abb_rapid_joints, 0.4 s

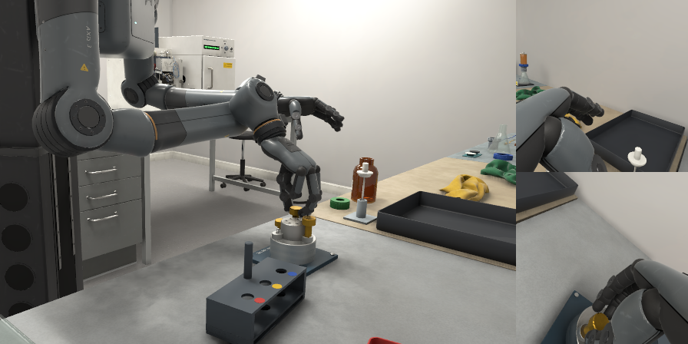R joints 0 23 -44 110 -21 -93 88, 453 -160 96, 0 -1 -100, 74 -67 0, 23, tips 17 27 124, 25 66 125, 6 67 125, -14 42 56. L joints -12 34 -24 117 -1 -21 75, 541 152 216, 43 -64 -64, -90 -29 -32, 96, tips 17 13 122, 29 -106 123, 6 -107 125, -18 -107 121. Torso joints 772. Base. Camera 341 -972 337, 4 98 -21, 100 -3 4
T_ROB_R: MoveAbsJ [0.4,22.7,-44.4,109.6,-21.0,-92.8,87.7], vmax, fine, tool0;
T_ROB_R: g_MoveTo 23.3;
T_ROB_R: Set_thumb [17.2,26.8,123.8];
T_ROB_R: Set_index [25.2,66.2,125.2];
T_ROB_R: Set_middle [5.6,66.9,124.6];
T_ROB_R: Set_ring [-13.5,42.5,56.3];
T_ROB_L: MoveAbsJ [-11.5,33.8,-24.5,117.1,-1.4,-21.2,75.4], vmax, fine, tool0;
T_ROB_L: g_MoveTo 96.0;
T_ROB_L: Set_thumb [16.8,12.6,122.0];
T_ROB_L: Set_index [29.1,-106.0,123.5];
T_ROB_L: Set_middle [5.6,-106.9,124.6];
T_ROB_L: Set_ring [-18.0,-107.0,121.0];
Set_torso [772.4];
Set_base [0.0,0.0,0.0];

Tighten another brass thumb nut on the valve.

T_ROB_R: MoveAbsJ [0.0,48.1,-46.2,120.6,1.7,-58.0,54.3], vmax, fine, tool0;
T_ROB_R: g_MoveTo 26.7;
T_ROB_R: Set_thumb [17.2,25.1,123.8];
T_ROB_R: Set_index [25.3,69.2,125.0];
T_ROB_R: Set_middle [5.6,68.8,124.7];
T_ROB_R: Set_ring [-13.5,40.5,62.3];
T_ROB_L: MoveAbsJ [-11.5,33.8,-24.5,117.1,-1.4,-21.3,75.4], vmax, fine, tool0;
Set_base [0.1,0.0,0.0];
